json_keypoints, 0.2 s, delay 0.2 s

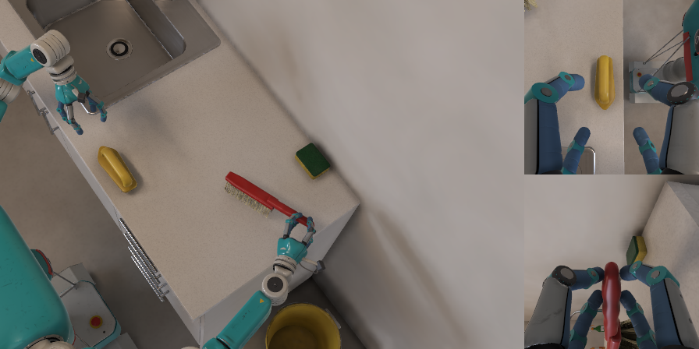R 784 -320 114, 86 51 -9, -38 52 -76, 27, tips 0 -19 122, 21 0 122, 0 21 122, -20 0 122. L 441 199 249, 0 -53 -85, -70 -60 38, 80, tips 0 47 123, 46 0 123, 0 -46 123, -47 0 123. Camera 222 -621 1775, 30 26 -92, 80 -59 9
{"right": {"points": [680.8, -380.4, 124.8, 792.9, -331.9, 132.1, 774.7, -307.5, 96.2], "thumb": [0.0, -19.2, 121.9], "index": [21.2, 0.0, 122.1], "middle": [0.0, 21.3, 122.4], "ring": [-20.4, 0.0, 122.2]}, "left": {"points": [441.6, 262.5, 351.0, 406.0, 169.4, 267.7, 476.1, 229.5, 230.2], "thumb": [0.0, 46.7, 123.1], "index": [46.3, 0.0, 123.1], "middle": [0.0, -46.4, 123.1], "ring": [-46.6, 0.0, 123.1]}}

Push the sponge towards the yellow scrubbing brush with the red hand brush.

{"right": {"points": [673.0, -376.8, 132.9, 792.1, -355.1, 132.3, 784.2, -335.6, 108.5], "thumb": [0.0, 3.4, 107.3], "index": [-13.0, 0.0, 98.8], "middle": [0.0, -13.0, 99.3], "ring": [12.8, 0.0, 98.7]}, "left": {"points": [441.2, 262.5, 351.2, 405.7, 169.4, 267.8, 475.8, 229.5, 230.3], "thumb": [0.0, 46.4, 123.0], "index": [46.5, 0.0, 123.1], "middle": [0.0, -46.8, 123.1], "ring": [-47.0, 0.0, 123.1]}}
